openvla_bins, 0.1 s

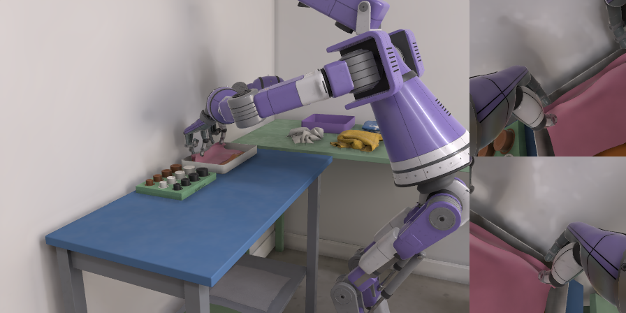R -73 -63 1788, 2 96 27, -90 -10 43, 10, tips 15 29 124, 15 66 126, 7 43 74, -10 40 66. L -137 -15 1631, 2 96 28, 90 10 -43, 10, tips 15 -29 124, 15 -65 125, 7 -43 74, -10 -40 66. Base. Camera 484, -2 -96 -27

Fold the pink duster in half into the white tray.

128 126 127 128 128 128 27 128 128 128 128 128 128 128 128 128 128 128 128 128 126 127 128 128 128 28 128 128 128 128 128 128 128 128 128 128 128 128 128 128 128
